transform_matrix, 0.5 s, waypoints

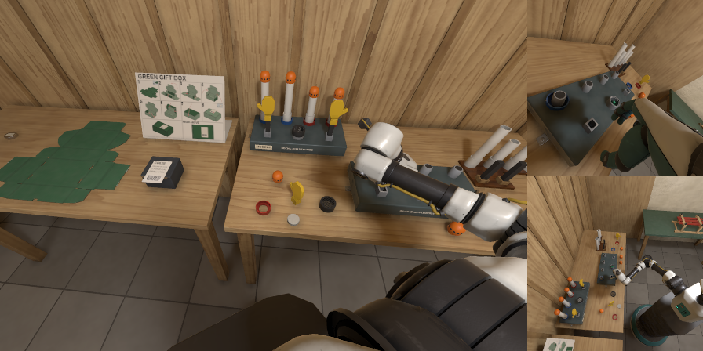R 316 -587 187, 0 -6 -100, -21 -98 6, 57, tips 15 11 124, 24 83 125, 6 83 125, -10 41 66, -22 39 59. Base. Head -25 48. Camera 64 -40 721, 60 -28 -75, -42 -91 0
matrix: 0.978 -0.211 0.003 0.316 -0.210 -0.976 -0.059 -0.587 0.015 0.057 -0.998 0.187; gripper: 0.057; thumb: 0.015 0.011 0.124; index: 0.024 0.083 0.125; middle: 0.006 0.083 0.125; ring: -0.010 0.041 0.066; little: -0.022 0.039 0.059
base: 0.000 0.000 0.000
head: -0.435 0.839

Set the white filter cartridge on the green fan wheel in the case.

matrix: 0.916 0.400 0.025 0.366 0.401 -0.915 -0.032 -0.422 0.010 0.039 -0.999 0.190; gripper: 0.058; thumb: 0.015 0.010 0.124; middle: 0.006 0.084 0.125; ring: -0.010 0.041 0.065
